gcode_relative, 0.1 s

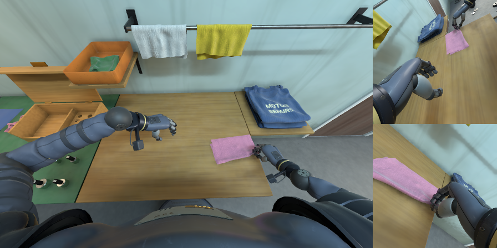R 361 -388 820, 34 9 -94, 93 13 35, 0, tips 16 43 122, 21 58 125, 4 58 125, -13 54 122, -27 56 109. L 407 72 973, 5 -9 -99, -44 89 -10, 44, tips 15 -17 124, 21 -76 125, 4 -76 125, -12 -77 121, -27 -79 109. Base. Head -3 54. Camera 123 -4 1454, 58 -3 -81, -5 -100 0

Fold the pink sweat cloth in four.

T1 G91 G1 X-1.8 Y-1.1 Z-0.1 A0.0 B-1.0 C-0.5 S0.0
T2 G91 G1 X0.0 Y0.0 Z0.0 A0.0 B0.0 C0.0 S44.4
